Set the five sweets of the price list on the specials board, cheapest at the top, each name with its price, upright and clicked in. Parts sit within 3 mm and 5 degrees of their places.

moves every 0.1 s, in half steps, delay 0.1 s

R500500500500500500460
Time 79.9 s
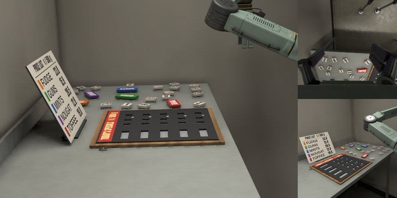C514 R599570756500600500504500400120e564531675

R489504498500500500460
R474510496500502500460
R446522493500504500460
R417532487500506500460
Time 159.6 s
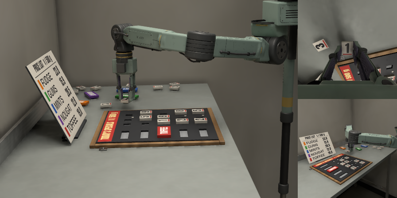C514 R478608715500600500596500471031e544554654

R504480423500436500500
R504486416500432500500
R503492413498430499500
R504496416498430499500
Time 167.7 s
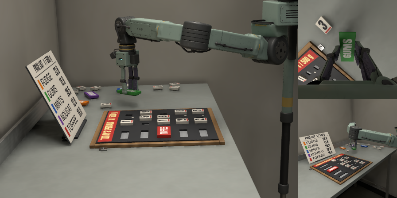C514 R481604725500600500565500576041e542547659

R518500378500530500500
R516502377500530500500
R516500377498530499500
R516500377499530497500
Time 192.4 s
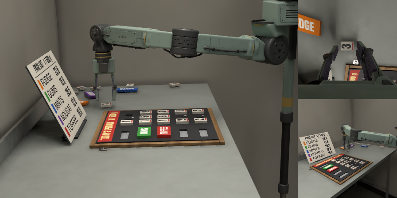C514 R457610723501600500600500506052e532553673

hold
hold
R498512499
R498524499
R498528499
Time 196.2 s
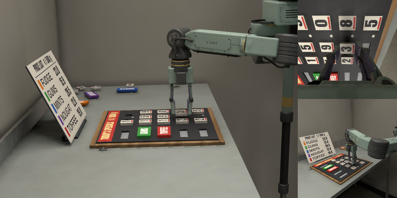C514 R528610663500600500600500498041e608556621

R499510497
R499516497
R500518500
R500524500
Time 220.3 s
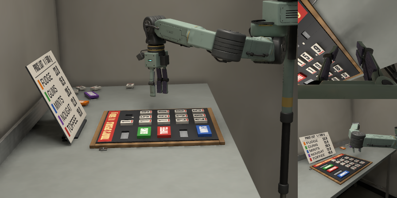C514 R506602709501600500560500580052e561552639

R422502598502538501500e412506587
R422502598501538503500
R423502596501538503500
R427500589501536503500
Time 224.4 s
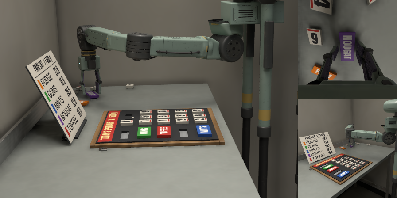C514 R437615772500600500593500537050e493559701

hold
hold
hold
hold
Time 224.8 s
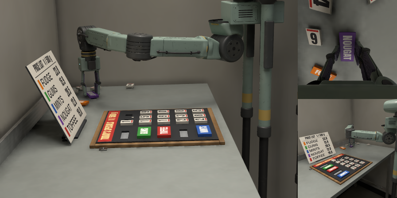C514 R437615772500600500593500537041e493559701

R500486500
R502470497500498500500
R510462487500492500500
R521466473500482500500
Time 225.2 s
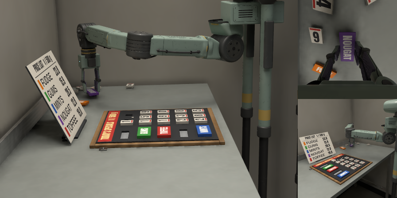C514 R437611771500600500592500539041e493558701

R536470447500468500500
R550474425500456500500
R559480410500448500500
R563486400501442498500
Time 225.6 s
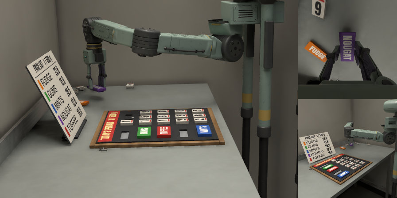C514 R446605759499600500579501561041e499554690

R561492394499440497500
R560496393499440497500
R556498391499440497500e586500419
R554500388501440498500e592504425
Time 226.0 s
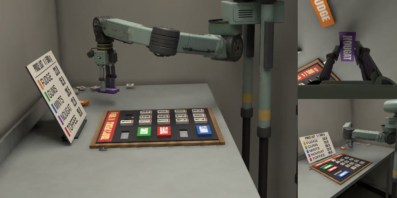C514 R459603737499600500546500589041e515551670

R549500387499440497500e594502433
R545500387498440499500
R540500387498440499500
R538502383498440499500
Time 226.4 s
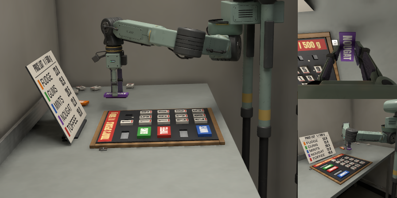C514 R469603713500600500503500600041e535552656

R534500381500440500500
R530500380500440500500
R526500383498440499500
R523500381498440499500
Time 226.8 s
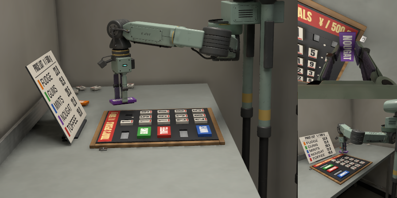C514 R477603687500600501459499591041e556551648

R517498382500442500500
R516500381500442500500e544506494
R512502379498440499500
R508504379498440499500
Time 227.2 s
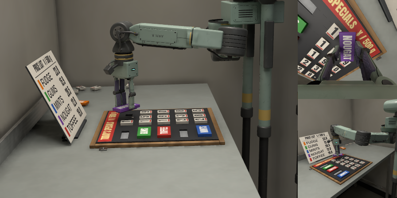C514 R481603662500600501424499565041e568551646

R503506378498440499500
R501510382497442501500
R497514389497446501500
R496518397497450501500
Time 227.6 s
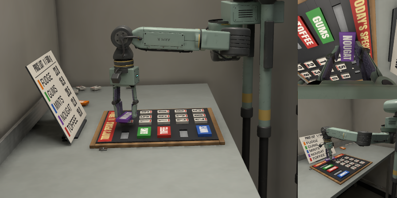C514 R482605636500600501404500527041e571552646

R494520424497462501500
R493520454497476501500
R495512478
hold
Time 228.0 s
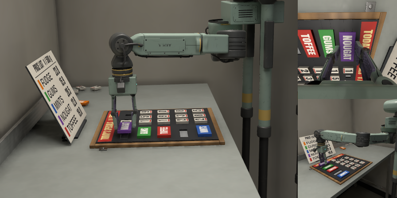C514 R481609622500600500400500502041e568553646

R499500502500500500500
R499500502
hold
hold
hold
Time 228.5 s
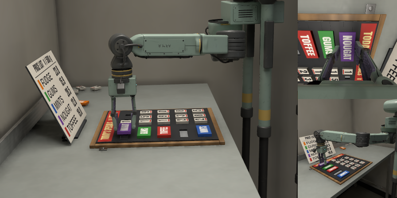C514 R481609622500600500400500502041e567554646

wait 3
R500508500
R499514497
R499518497
R498520499
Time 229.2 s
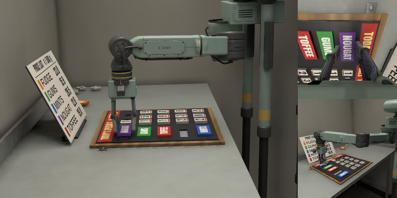C514 R481611621500600500400500502041e567554646

R500528500
R500536500
R500544500
hold
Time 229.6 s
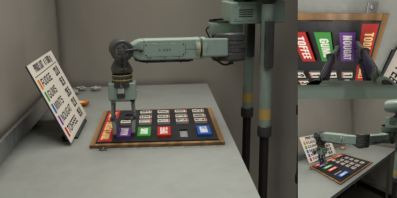C514 R480613621500600500400500502041e567556645

R500524500
R500502500
R502498501
hold
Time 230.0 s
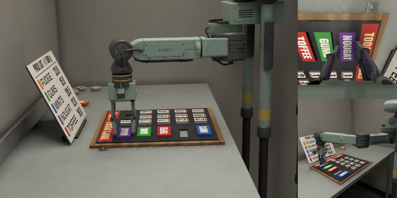C514 R480613621500600500400500502041e568555645

hold
R500496500
R500494500
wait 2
R500494500501500498510
R500496500501500498508
R502494501
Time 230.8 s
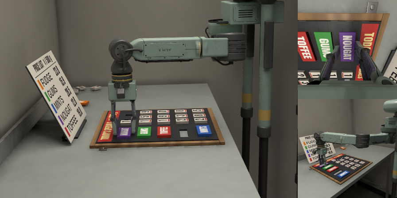C514 R480612621500600500400500502043e568555645

R502498501
R500490500
R499480502
R500476516500504500500
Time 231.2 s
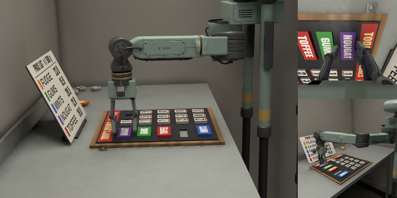C514 R480610621500600500400500502049e567554646

R501478538500510500503
R500480566500516500500
R499482591500522500500e512494500
R499486609500528500500
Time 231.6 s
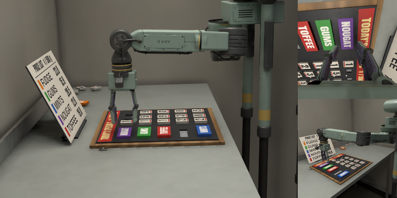C514 R480606632500600500401500511052e569552646

R498490623500532500500
R497494625501532498500
R498498627503532499500
R498500627503530499500
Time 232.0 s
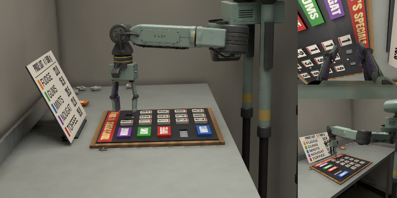C514 R480604657500600499406500533052e570550646

R498500627503532499500
R497500625503532499500
R498500627502532501500e448502508
R497500625500530500500
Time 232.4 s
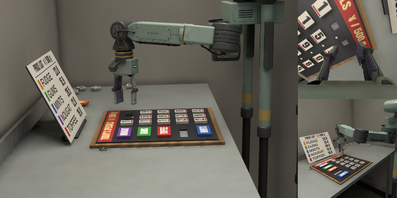C514 R480604684500600500416500554052e563548647

R498502627501532498500
R497500625503532499500
R497500625502530501500
R498500623502530501500
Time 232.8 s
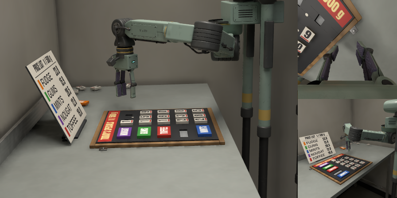C514 R479604711500600500431500572052e549547651

R498500623503532499500
R497500625501532498500e406502551
R497500625500530500500e406502560
R497500625502530501500e409498569
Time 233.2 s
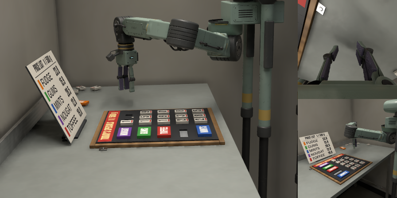C514 R479604738501600499449501586052e530545660

R499500626502532501500
R499500626502532501500
R497500625502532501500
R497502625502530501500
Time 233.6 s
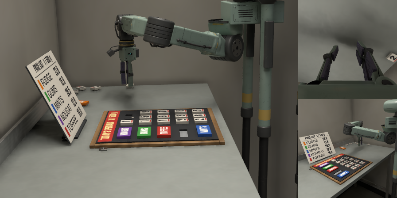C514 R478604765500600500470500596052e511544677

R498504623500530500500
R498508623500530500500
R498510620502530501500
R498514616503530499500e460520605
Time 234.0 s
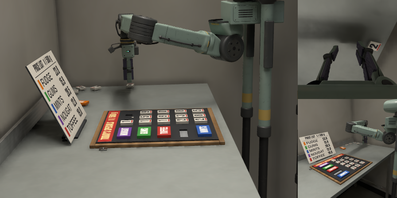C514 R478605791500600499493501600052e496544700

R498516604503528499500e469524594
R497520578502520501500
R498520550501512503500
R500514523
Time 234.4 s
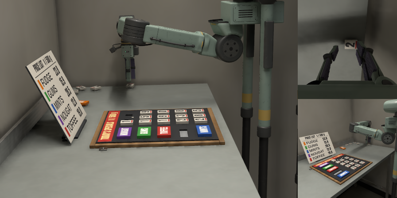C514 R478608811500600499510501599052e490547720

hold
R498500499
hold
hold
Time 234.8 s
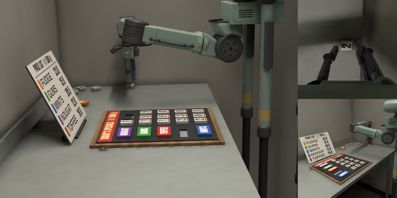C514 R478609813500600500511500599052e489548723

hold
R501514498
R501526498
R500528500
R500520500500500500481
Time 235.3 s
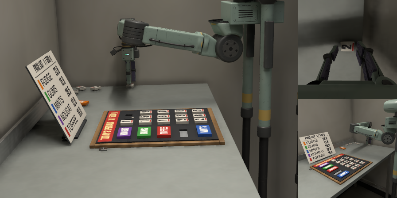C514 R478612813500600500511500599052e489549723

R500512500
hold
R500502500
hold
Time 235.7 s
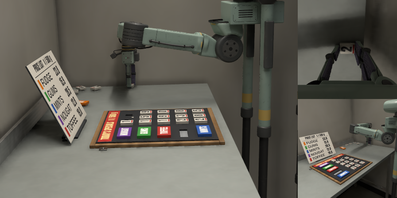C514 R478615813500600500511500599042e488551723

hold
hold
hold
R500486500
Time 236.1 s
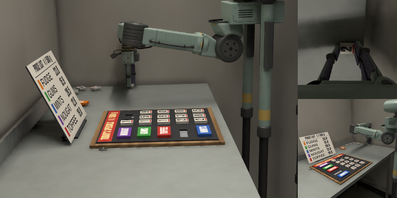C514 R478615813500600500511500599041e488551723

R499470497501502498500
R500462484500506500500
R501464463500510500500
R501470436500518500500
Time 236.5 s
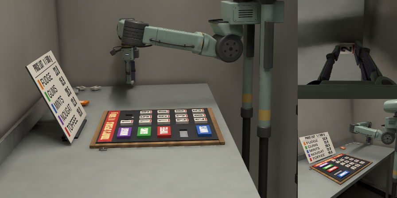C514 R478610811500600500513500599041e489548722

R501476409500526500500
R502482389498530499500
R503486378498534499500e539510388
R503492378499534497500
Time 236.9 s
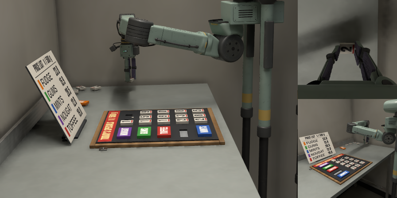C514 R478605793499600500530500595041e494546704

R503498375498536499500
R502500373498536499500
R503500378498534499500
R503500375498534499500
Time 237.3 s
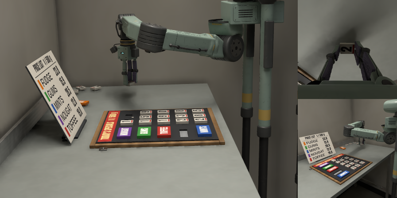C514 R479604767499600501554500584041e506550681

R502500377498536499500e577532418
R502500377498536499500e583530424
R503502375498536499500e592506432
R503500375498534499500e595488443
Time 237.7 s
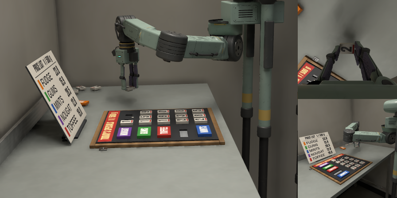C514 R479604741500600501574500568041e523556662

R503500378498534499500e594500449
R502500377498534499500e586512458
R502502377498536499500e588492467
R502502380500536500500e583486475
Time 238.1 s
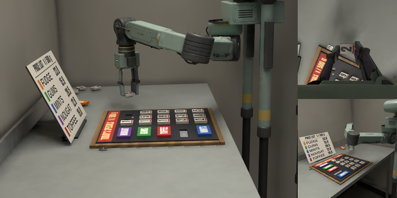C514 R480604714500600501588499547041e544556651

R502504377499536502500
R503508375499536502500
R503512378498534499500
R503514387498532499500
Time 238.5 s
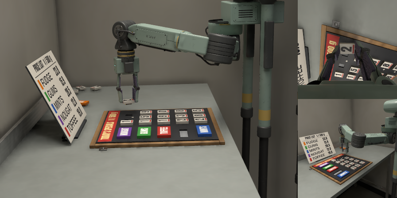C514 R481605688500600501598500522041e561557646

R501518398498530499500
R500522423497522501500
R501522452497514501500
R500514477
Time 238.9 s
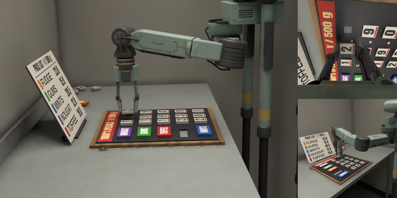C514 R481608666500600501600500502041e568561645

R500504493500504500500
hold
hold
R496504502
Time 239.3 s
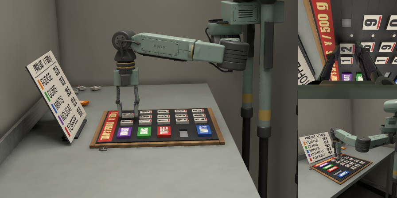C514 R482610663500600500600500498041e569562645

R495508501
R496512502
R499516502
R500526500
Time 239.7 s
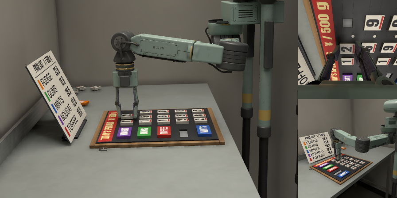C514 R481612663500600500600500498041e568563645

R500536500
R499534502
hold
R499516502
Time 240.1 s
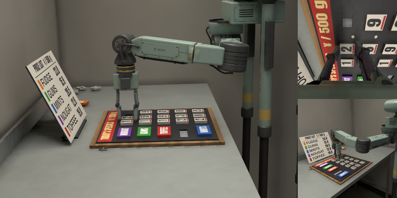C514 R481613663500600500600500498041e569563645

R499500502
R499496502
R499494502
hold
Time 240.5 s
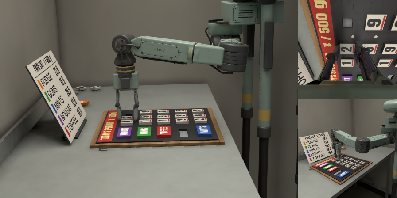C514 R481613663500600500600500498041e569563645

hold
R499496502500500500510
R499496502500500500508
hold
R500498500
